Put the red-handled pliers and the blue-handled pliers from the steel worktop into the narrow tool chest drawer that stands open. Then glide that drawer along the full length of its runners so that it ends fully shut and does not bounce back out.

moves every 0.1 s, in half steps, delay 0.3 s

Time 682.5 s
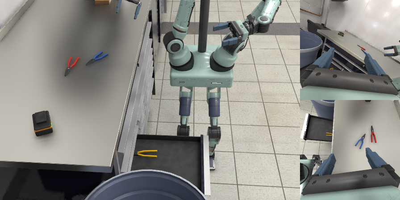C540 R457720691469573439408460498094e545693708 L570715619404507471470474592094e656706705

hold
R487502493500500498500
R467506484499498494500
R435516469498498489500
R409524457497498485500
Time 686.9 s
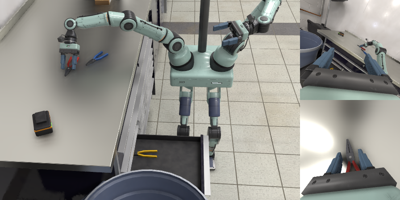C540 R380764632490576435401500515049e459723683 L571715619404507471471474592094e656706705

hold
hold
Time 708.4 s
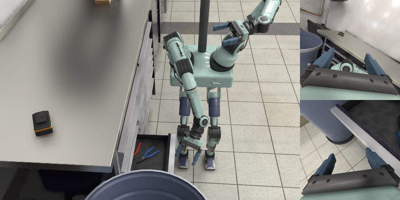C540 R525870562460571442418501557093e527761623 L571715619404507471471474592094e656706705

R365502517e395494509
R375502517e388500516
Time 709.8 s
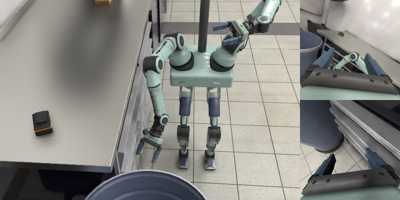C540 R477870567459571443418500558093e491760629 L571715619404507471471474592094e656706705

R501500496
R522496495
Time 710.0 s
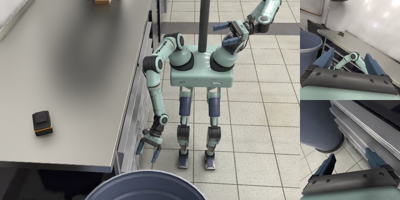C540 R477870567460572443418500558092e491760629 L571715619404507471471474592094e656706705

R557488492
R592480490
R609472490
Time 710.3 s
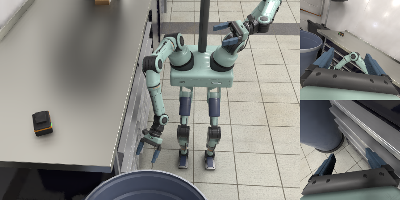C540 R477870567459571443419500558093e492760629 L571715619404507471470474592094e656706705

R603468488e565476486
R584470490
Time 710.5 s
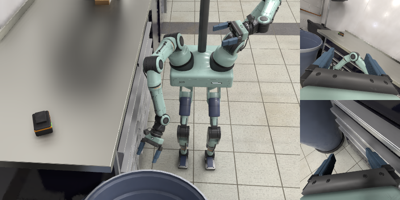C540 R482869566459571443419500558094e495759628 L570715619404507471470474592094e656706705

R563476494
R535488498
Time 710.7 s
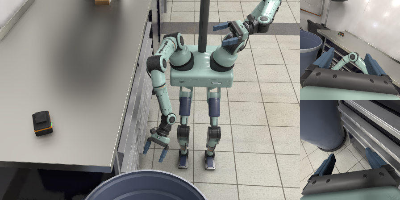C540 R491867566459571443419500558094e501757626 L571715619404507471470474592094e656706705

hold
hold
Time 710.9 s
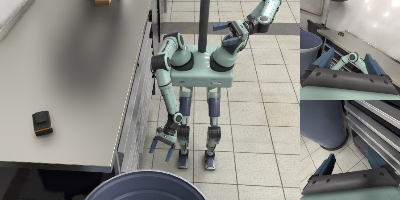C540 R499864565459571443419500558094e505755626 L570715619404507471471474592094e656706705

hold
hold
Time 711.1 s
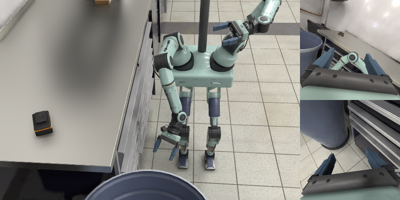C540 R502863564459571443419500558094e506755625 L571715619404507471470474592094e656706705

R500500500
hold
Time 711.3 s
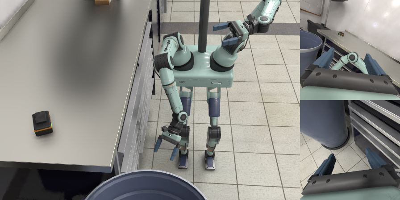C540 R502863564459571443419500558094e506755625 L570715619404507471470474592094e656706705

hold
hold
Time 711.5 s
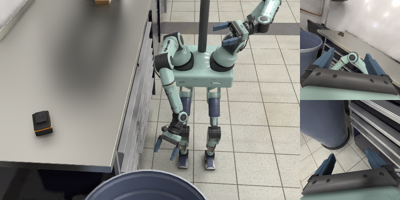C540 R502863564459571443419500558094e506755625 L570715619404507471470474592094e656706705

hold
hold
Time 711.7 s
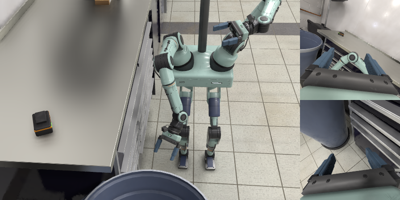C540 R502863564459571443419500558094e506755625 L570715619404507471470474592094e656706705

hold
hold
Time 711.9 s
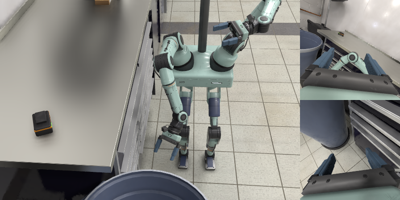C540 R502863564459571443419500558094e506755625 L570715619404507471470474592094e656706705

done
